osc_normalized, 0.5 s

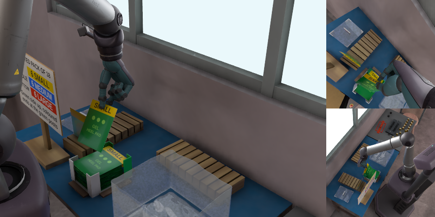R 379 199 200, -51 -23 -83, 79 26 -55, 0, tips 15 39 124, 16 54 125, 7 45 64, -11 42 57, -22 41 52. Base. Camera 51 -711 707, 43 77 -48, 87 -49 1

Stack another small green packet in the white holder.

[0.011, -0.074, -0.061, 0.031, 0.039, 0.013, 0.99, 0.000, 0.000, 0.000, 0.000, 0.000, 0.000, 0.000, 0.000, 0.000, 0.000, 0.000, 0.000, 0.000, 0.000, 0.000, 0.000, 0.000, 0.000]
